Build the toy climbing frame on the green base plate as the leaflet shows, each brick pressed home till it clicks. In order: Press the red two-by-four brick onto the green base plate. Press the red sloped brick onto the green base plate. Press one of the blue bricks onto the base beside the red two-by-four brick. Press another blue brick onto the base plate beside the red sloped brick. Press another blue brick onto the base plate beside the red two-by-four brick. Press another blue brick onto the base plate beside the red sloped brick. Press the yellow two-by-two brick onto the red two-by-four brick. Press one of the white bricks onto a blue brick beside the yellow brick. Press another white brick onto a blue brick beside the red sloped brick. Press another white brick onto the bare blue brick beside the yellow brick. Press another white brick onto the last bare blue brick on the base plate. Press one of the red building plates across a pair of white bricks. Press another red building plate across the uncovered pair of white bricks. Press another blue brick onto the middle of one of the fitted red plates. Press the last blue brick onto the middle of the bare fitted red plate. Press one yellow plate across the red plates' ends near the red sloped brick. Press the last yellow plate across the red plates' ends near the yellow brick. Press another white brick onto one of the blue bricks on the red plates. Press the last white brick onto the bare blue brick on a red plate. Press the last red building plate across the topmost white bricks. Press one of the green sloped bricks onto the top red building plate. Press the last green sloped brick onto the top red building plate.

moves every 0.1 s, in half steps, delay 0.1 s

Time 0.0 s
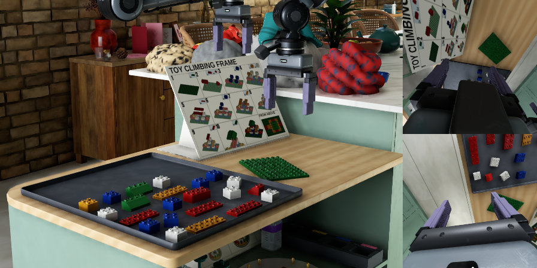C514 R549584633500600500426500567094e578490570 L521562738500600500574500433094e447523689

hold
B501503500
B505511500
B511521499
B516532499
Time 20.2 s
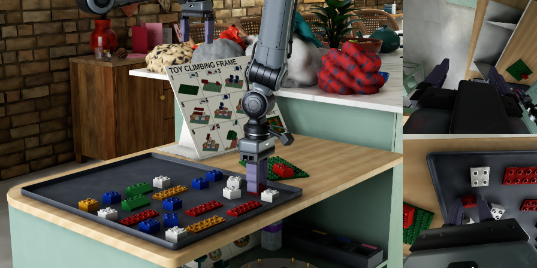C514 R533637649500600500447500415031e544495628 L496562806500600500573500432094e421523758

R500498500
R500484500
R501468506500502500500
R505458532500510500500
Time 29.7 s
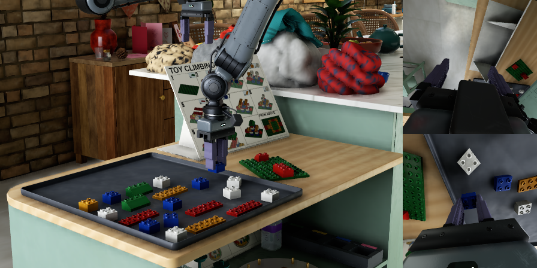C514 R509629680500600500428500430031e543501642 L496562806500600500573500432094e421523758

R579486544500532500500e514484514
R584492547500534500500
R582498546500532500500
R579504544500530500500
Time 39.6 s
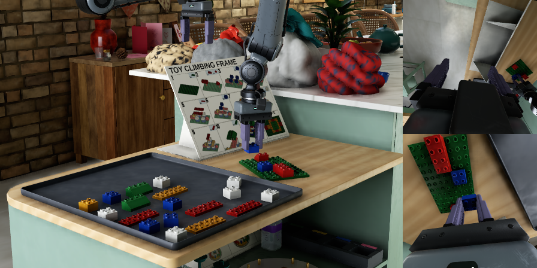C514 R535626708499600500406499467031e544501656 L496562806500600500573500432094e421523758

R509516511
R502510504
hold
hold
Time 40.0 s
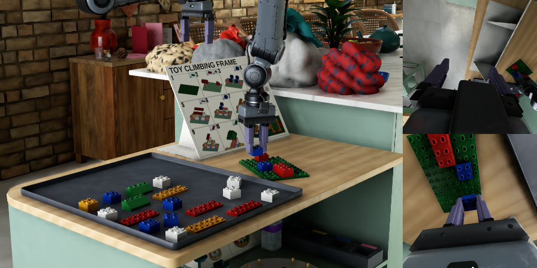C514 R537629711500600500405500468031e542504661 L496562806500600500573500432094e421523758

hold
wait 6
R501508498498502499500
R501516498
R498520499499500502500
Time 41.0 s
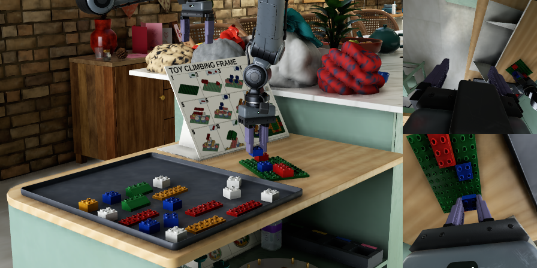C514 R538630711500600500405500469031e541504661 L496562806500600500573500432094e421523758

R500520500
R502516501
R500512500
R501508498
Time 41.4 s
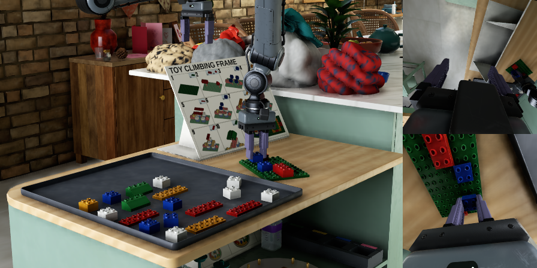C514 R537634711500600499405499469031e538507664 L496562806500600500573500432094e421523758

R501508498
R498510499
R497514501
R497518498
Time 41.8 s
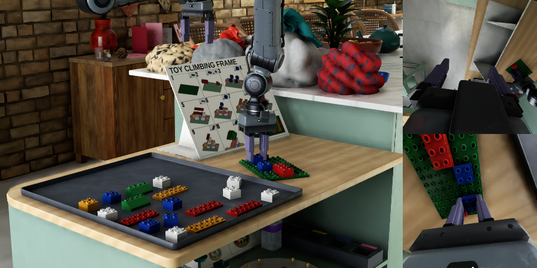C514 R538635711500600500405500469031e538507664 L496562806500600500573500432094e421523758

R497522498
R497524498
R497522498
R497516501
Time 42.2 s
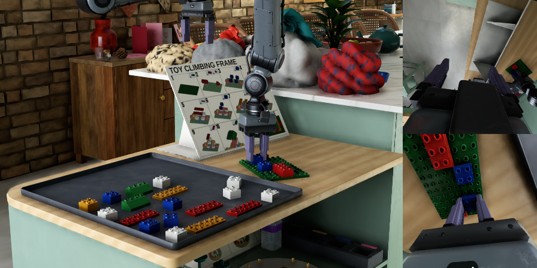C514 R538635711499600499405499469031e538507664 L496562806500600500573500432094e421523758

R497510501
R497508501
hold
hold
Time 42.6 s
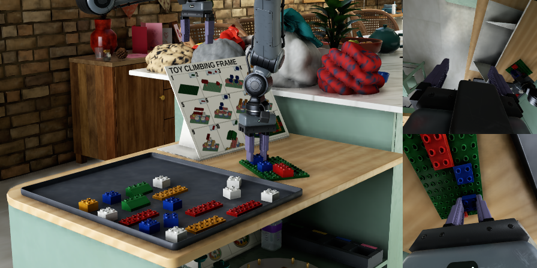C514 R538635711499600499405499469031e538507664 L496562806500600500574500432094e421524758

hold
R497498501
R497490501
hold
R503498499
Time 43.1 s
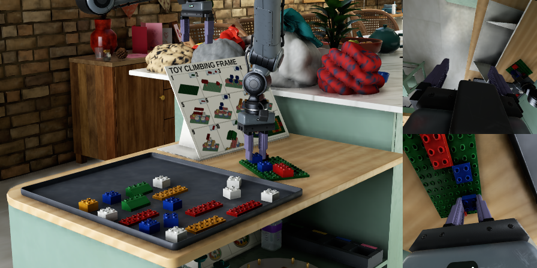C514 R537634711500600499405500469031e538507663 L496562806500600500574500432094e421523758

hold
R500502500
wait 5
R500502500501500498500
R502504501
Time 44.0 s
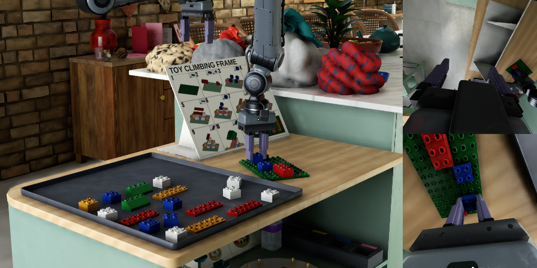C514 R537634711500600499405500469031e538507663 L496562806500600500573500432094e421523758

R500506500
R500508500
R498510499
R498512499
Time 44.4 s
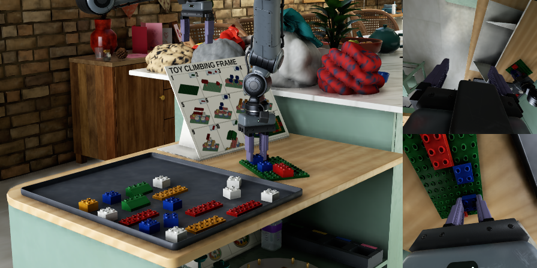C514 R538635711500600500405500469031e538507663 L496562806500600500574500432094e421523758

R498516499
R497518498
R497516498
hold
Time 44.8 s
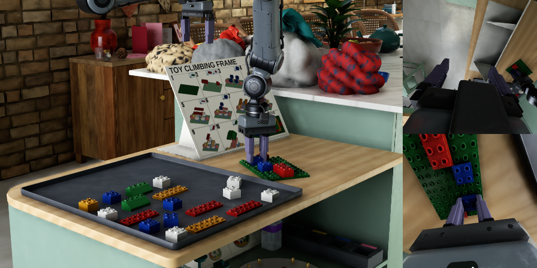C514 R538636711500600499405500468031e537508664 L496562806500600500573500432094e421523758

R498510499
R498502499
hold
R500500500
